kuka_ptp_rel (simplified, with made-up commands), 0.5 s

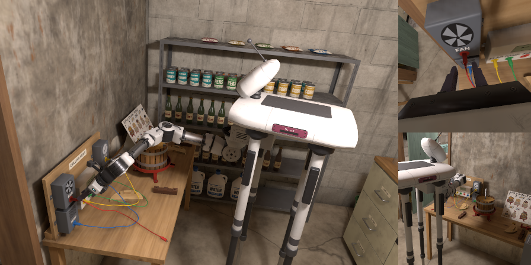R joints -13 100 -98 81 57 -71 -98, 743 536 224, 66 27 -70, 36 -93 -3, 34. Torso joints 632. Base. Camera -39 1241 993, 33 -85 -41, -92 -39 9

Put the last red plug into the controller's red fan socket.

PTP_REL {A1 9.20, A2 -2.67, A3 -5.32, A4 21.02, A5 -27.66, A6 6.65, A7 14.51}
